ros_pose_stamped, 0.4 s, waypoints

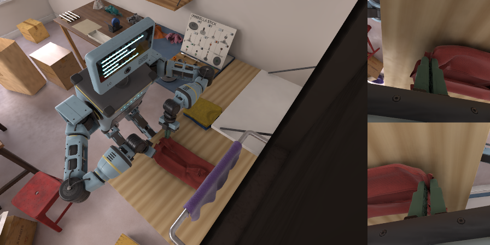R 369 -104 840, 1 32 -95, -100 -5 -2, 7. L 366 28 839, 1 -34 -94, 100 7 -2, 3. Base. Camera 862 -385 1854, -38 44 -81, 79 61 -4
right_pose: {position: {x: 0.3695, y: -0.1042, z: 0.8397}, orientation: {x: -0.715, y: 0.679, z: 0.110, w: 0.122}}
right_gripper: {position: 0.0071}
left_pose: {position: {x: 0.3658, y: 0.0279, z: 0.8395}, orientation: {x: 0.671, y: 0.722, z: -0.122, w: 0.120}}
left_gripper: {position: 0.0026}
base: {forward: 0.0000, left: 0.0000, turn_left: 0.000}

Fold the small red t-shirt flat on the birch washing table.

right_pose: {position: {x: 0.4005, y: -0.1025, z: 0.8705}, orientation: {x: -0.713, y: 0.681, z: 0.101, w: 0.133}}
right_gripper: {position: 0.0070}
left_pose: {position: {x: 0.3968, y: 0.0304, z: 0.8698}, orientation: {x: 0.670, y: 0.722, z: -0.109, w: 0.132}}
left_gripper: {position: 0.0001}
base: {forward: 0.0001, left: 0.0000, turn_left: 0.000}
